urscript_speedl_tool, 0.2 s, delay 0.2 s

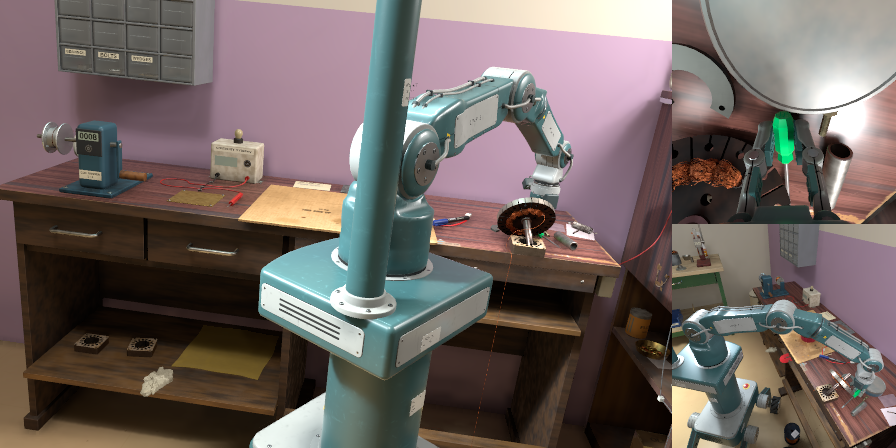R 553 420 1401, 0 100 1, 98 0 19, 14. Base. Camera 435, 3 31 95, 100 -9 0

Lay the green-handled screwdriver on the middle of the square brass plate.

speedl(in_tool([-0.005, 0.030, -0.102, -0.01, -0.04, -0.14]), a=5)
rq_move(254)
set_base([0.000, 0.000, 0.00])
